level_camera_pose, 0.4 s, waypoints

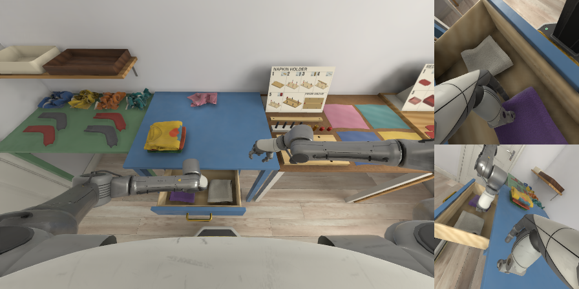R 202 628 364, -4 100 1, -95 -4 32, 27, tips 14 21 134, 17 80 135, 7 47 80, -11 43 71. L -133 818 275, -53 85 0, -85 -53 0, 15, tips 15 -29 134, 17 -73 135, 7 -47 80, -11 -44 71. Base. Head 0 54. Camera 1500, 0 81 58, 100 0 0
R551657341496600501405496532027t500500500i500500500m500500500r500500500 L467705319447585500415447500015t500500500i500500500m500500500r500500500 B500500500 E500500

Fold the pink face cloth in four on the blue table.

R551657341496600501405496532026 L469701319447585500415447500019t500502500i500498500m500500499r500500499
